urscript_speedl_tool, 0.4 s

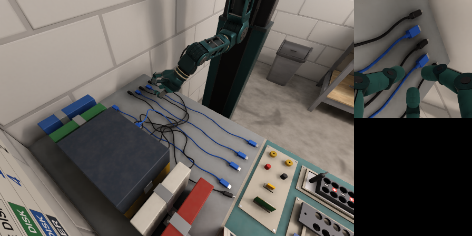R -74 487 589, -60 67 44, 19 -41 89, 26, tips 0 -21 153, 18 11 153, -18 10 152. Base. Camera 542, 2 77 64, 100 -3 0

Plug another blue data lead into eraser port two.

speedl(in_tool([-0.004, 0.022, 0.052, -0.21, -0.09, 0.31]), a=5)
rq_move(210)
set_thumb([0.000, 0.000, 0.000])
set_index([0.000, 0.000, 0.000])
set_middle([0.000, 0.000, 0.000])
set_base([0.000, 0.000, 0.000])
